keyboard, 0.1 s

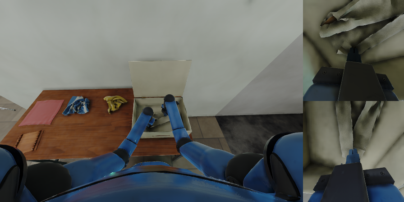R 127 796 441, 0 100 0, -55 0 84, 1. L -25 832 357, 0 100 0, 89 0 -47, 2. Base. Camera 874, 0 80 60, 100 0 0

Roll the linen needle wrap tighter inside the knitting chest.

R> d3 s7 e3 x1 L> x1
